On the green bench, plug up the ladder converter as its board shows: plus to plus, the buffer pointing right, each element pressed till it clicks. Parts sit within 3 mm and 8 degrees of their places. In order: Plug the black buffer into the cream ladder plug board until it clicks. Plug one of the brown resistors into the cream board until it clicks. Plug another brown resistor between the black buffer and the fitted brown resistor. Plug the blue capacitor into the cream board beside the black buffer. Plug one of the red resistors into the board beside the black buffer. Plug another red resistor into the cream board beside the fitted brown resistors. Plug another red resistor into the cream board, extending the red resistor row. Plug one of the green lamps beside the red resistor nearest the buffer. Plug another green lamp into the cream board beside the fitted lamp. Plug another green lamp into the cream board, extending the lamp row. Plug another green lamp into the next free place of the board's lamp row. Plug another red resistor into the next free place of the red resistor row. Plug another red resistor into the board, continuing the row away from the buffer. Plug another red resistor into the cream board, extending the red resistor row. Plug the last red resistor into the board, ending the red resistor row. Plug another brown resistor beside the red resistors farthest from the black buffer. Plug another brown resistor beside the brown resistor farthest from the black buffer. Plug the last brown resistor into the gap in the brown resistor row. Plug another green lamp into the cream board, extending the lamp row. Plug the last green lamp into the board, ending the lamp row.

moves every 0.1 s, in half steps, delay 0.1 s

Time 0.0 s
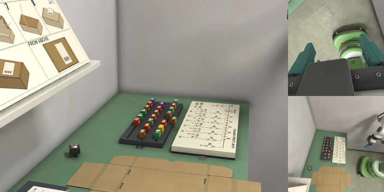C517 R622558559500600500562500578094e680516620

hold
B501501501
B504503503
B509505506
B514508509
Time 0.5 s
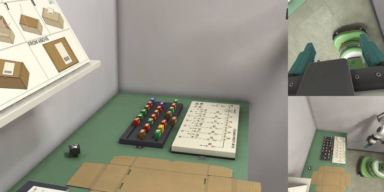C517 R621558558500600500561500579094e679517620

B518511512
B521514515
B525516518
B528518520
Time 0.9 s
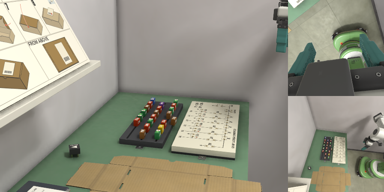C517 R608558553500600500558500581094e665517617

B531520522
B534522524
B537523525
B538524526
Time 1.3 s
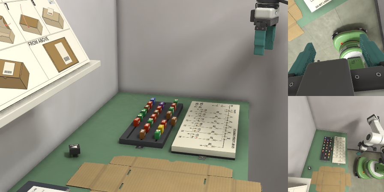C517 R586558543500600500552500585094e640516612

B539525528
B540526529
R500500500 B540526528
B540526528
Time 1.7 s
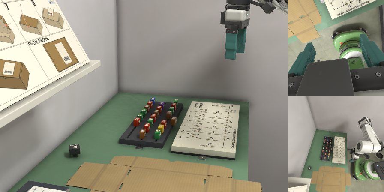C517 R561558529500600500545500589094e609516602

B539525528
B538525527
B537524526
B535522524
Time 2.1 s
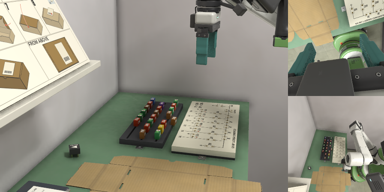C517 R538558513500600500537500593094e579516590

B532520523
B529519521
B526517518
B523514515
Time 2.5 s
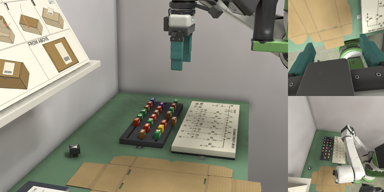C517 R520558499500600500531500595094e555516577

B519511513
B514509511
B510506507
B506504504
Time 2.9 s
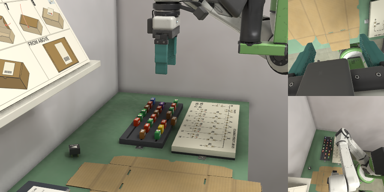C517 R511558490500600500527500596094e542516570

hold
hold
hold
hold
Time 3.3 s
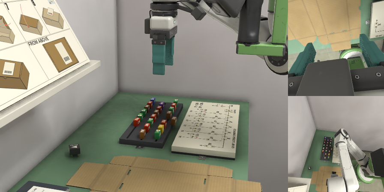C517 R510558489500600500527500596094e539516568

R496506507500498500460
R491516515502496501460
R481532528501494503460
R470546538501490505500e512542526
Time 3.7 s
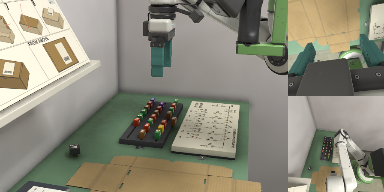C517 R508561492499600501525500597094e539518569

R461562553500484507500e531532533
R453572563501478510460e537540536
R448574567502474513467e533564539
R444574565502470513500e525576532
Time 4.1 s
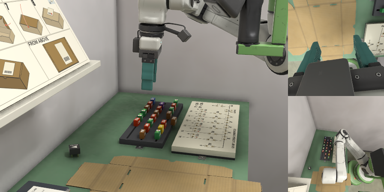C517 R499574503494600500512500599065e545527576

R444574562502470513500e526576527
R442574561500472512500e528572524
R437574558499474513500
R434574556499474513500
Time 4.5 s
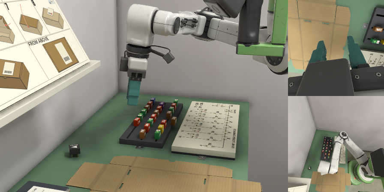C517 R487590516486599498491500600046e550542582

R427574551499478509500
R422574548500486507500e492570490
R416576542500492504500e480562483
R412576538e468546476
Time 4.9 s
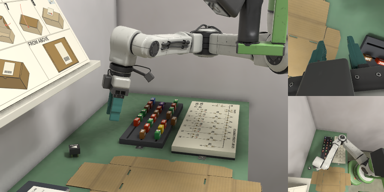C517 R471606527481598495477500597046e551557582

R407570530e454534468
R406564520e447526461
R418554508e451522461
R433540502e456514464
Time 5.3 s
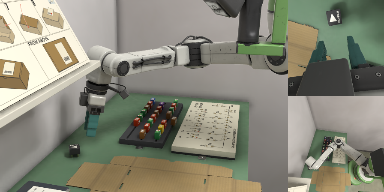C517 R452621533481598495476501597046e542565575

R456524499
R473512498
R487504499
hold
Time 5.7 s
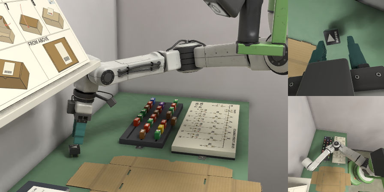C517 R444626533481598495476500597046e535567570

hold
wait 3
R501504491
R500512484
R497524486
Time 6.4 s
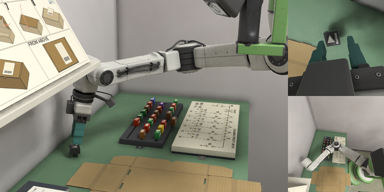C517 R444627532480598495477500597046e535568569

R494530494
R495528497
R497520498
R498510499
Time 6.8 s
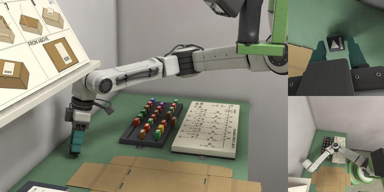C517 R443632531480598495476500597046e534571567

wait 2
R500500500500500500460
R500500500500500500460
R500498500500500500460
hold
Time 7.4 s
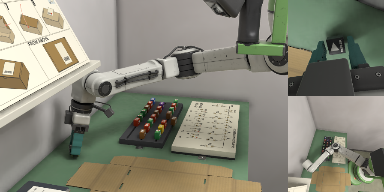C517 R443634530480598495476500597046e534572567

hold
R500500500500500500464
hold
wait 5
R500494500
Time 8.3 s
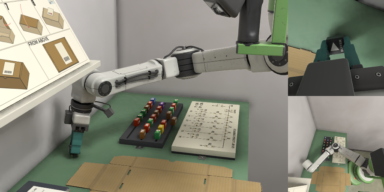C517 R443633530480598495476500597032e534572567

R500486500
R503482502
R506482506
R511474513e511480516
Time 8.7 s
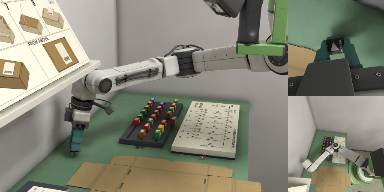C517 R443631531480598495476500597032e534571567

R520460521
R540438538
R560424555
R580424565e579460559
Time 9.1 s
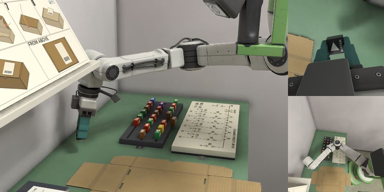C517 R449621537480598495477500597032e538566572

R592434568500502500500
R597448568500518500500
R595460567498538499500
R593470563498552499500e590486533
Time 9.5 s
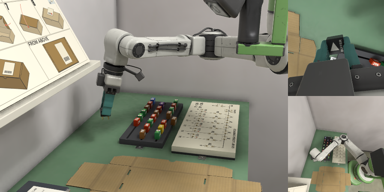C517 R468608551479598497485500599032e557560584

R592478561501558498500
R592484556501562498500
R592488556498564499500
R592494556498566499500
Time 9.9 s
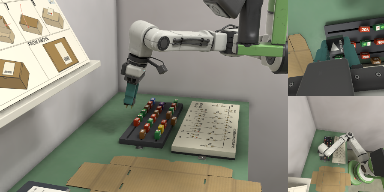C517 R488604564480598506528500596032e577558590

R592498553500566500500e587500506
R593500552501566498500
R593502552501566498500
R594508550500566500500
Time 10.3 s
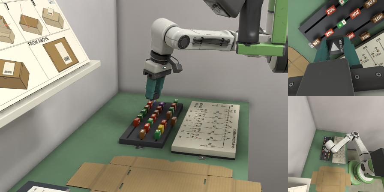C517 R508603575485598515570500572032e596559592

R595510548500564500500e586504489
R596510549500562500500e590476487
R598512550500562500500e590472482
R601514550498560499500e587492476
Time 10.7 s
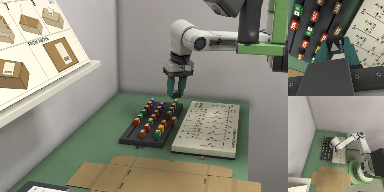C517 R528605586493598520595500532032e614559589

R601516550498556499500e581508470
R604518549501552498500e585512465
R604518549501546498500
R589514542500536500500
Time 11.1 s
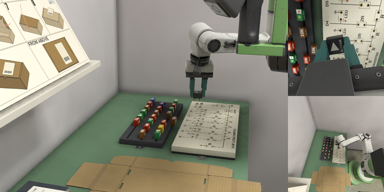C517 R550609596502598521600500492032e633559583

R571512534500526500500
R547510524501516498500
R527506514501508498500
R511500505500504500500
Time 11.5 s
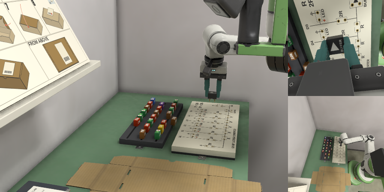C517 R564612603505598520597500474032e645562576

hold
R500498500
hold
R502500501
R508500507
R516500512
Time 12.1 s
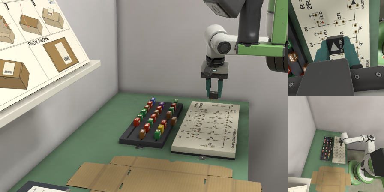C517 R565612603505598520596500473032e646562575

R530502523e524494484
R545506537e530494478
R560518548e537504471
R565532551e536514468
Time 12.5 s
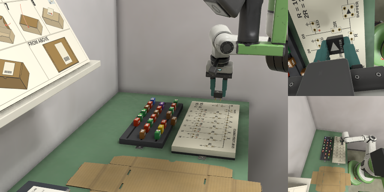C517 R571612608505598520596500473032e650561572

R554544542e526520473
R537548527
R519540514
R509526508
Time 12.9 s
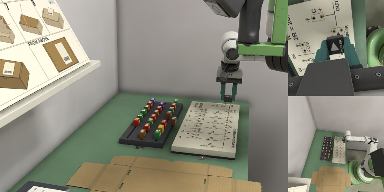C517 R582621617505598520596500473032e656565566

R505512503
hold
hold
hold
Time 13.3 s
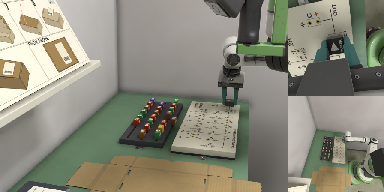C517 R584625618505598520596500473032e656568565

hold
R498506499
R498512499
R500516500
R500514500
R500508500
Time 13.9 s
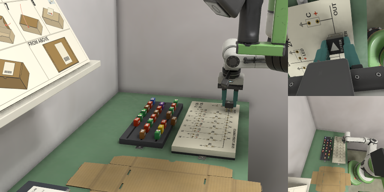C517 R583627618505598520596500473032e656569565

hold
hold
R500506500
R500514500
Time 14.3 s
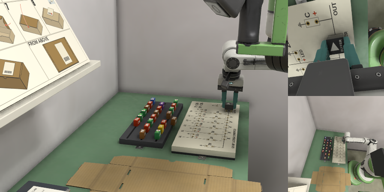C517 R583628618505598520596500473032e656570565

R500518500
R500520500
R500524500
R500532500
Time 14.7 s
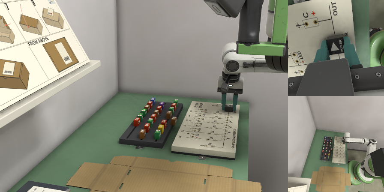C517 R583630618505598520596500473032e656571565

R500526500e498508499
R500516500
R500506500
R500496500
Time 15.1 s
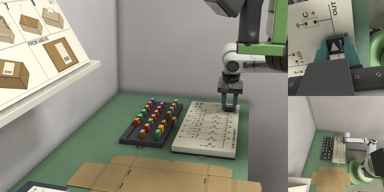C517 R583630617506598520596500473032e656571565

hold
hold
R500494500500500500514
hold
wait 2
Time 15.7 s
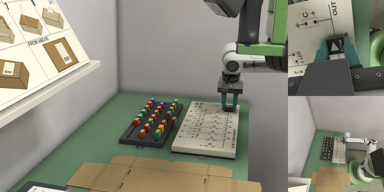C517 R583630617506598520596500473032e656571565

hold
hold
R500498500
R500484500
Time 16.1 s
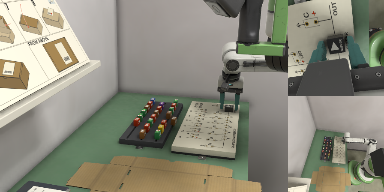C517 R583630618506598520596500473046e656571565

R498468499497500501483
R488466493
R474472484495500501500e487480518
R449484472492502502500e472490527
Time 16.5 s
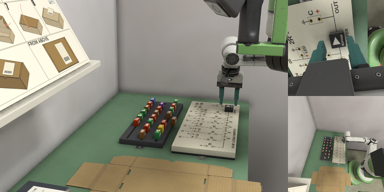C517 R582624617505598519596500473046e655568566

R424494459492502502500e454502537
R407500448492504502500e442512542
R400500444492504502500e431514545
R396500444492504502500e424512545
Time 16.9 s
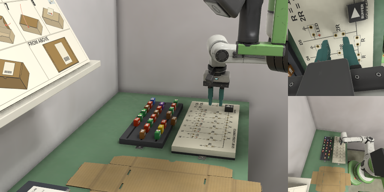C517 R565622608504599513596500471029e647568573

R396500444492504502500e417510543
R398500445493504503500
R398500445492504505500
R403500448492504505500
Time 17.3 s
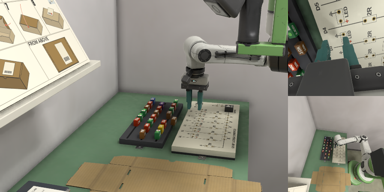C517 R543623596503600507595500468029e629570582

R416502454492502502500
R439510465492502502500e443508512
R462516477493502503500
R483512490
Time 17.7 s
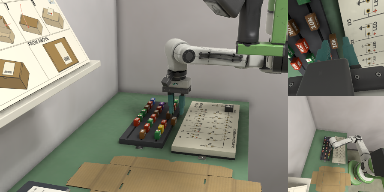C517 R527624587501600501594499466029e613573587

hold
hold
hold
R500518500
R498534499499498502500
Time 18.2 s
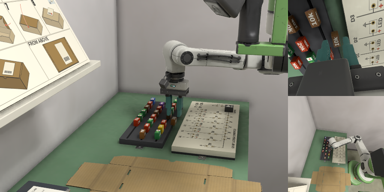C517 R526625586500600500594500466029e611574587

R498532499
R500520500
R500510500
hold
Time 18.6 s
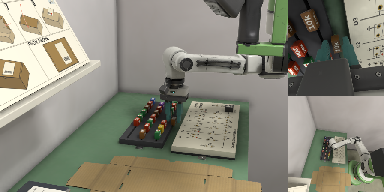C517 R525631586500600500594500467029e611578586

hold
R500500500500500500471
hold
hold
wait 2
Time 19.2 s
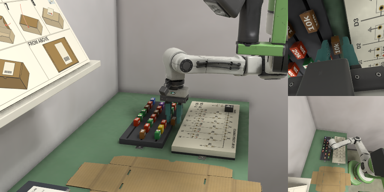C517 R525632586500600500594500467028e611578586

hold
hold
hold
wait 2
R500478500
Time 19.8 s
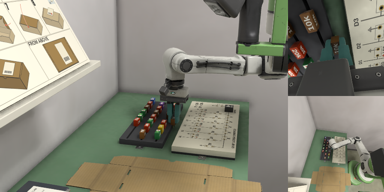C517 R525632586500600500594500467015e611578586

R503456499
R513442501e511464509
R529442502e526456507
R556456504500498500500e554444500
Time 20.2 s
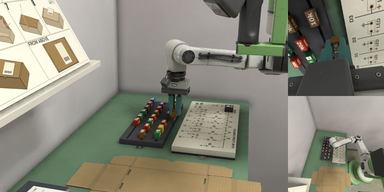C517 R527623586500600500594501467015e612574587

R581474505500496500500e580450488
R600488505498496499500e599474471
R608498503498496499500e603492457
R612500505498496499500
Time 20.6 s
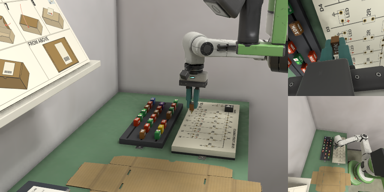C517 R545618587499600500595501469015e628565584

R609502505501496498500
R603510504501496498500
R591522504500496500500
R568530504
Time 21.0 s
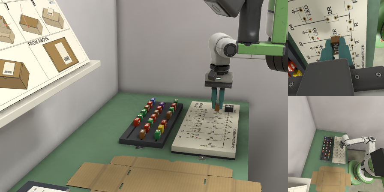C517 R568619588500600500596500472015e650566571

R541530502
R519518500501498498500
hold
R500500500
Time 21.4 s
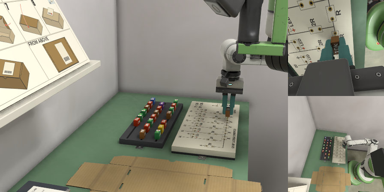C517 R576624588500600500597500474015e658569563

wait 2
R500506500e499496502
R500512500
R500516500
R500514500
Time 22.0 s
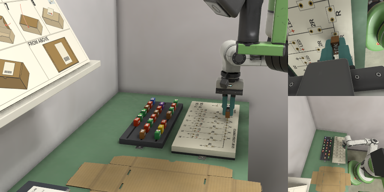C517 R575626588500600500597500474015e658569563

R500508500
R500504500
hold
hold
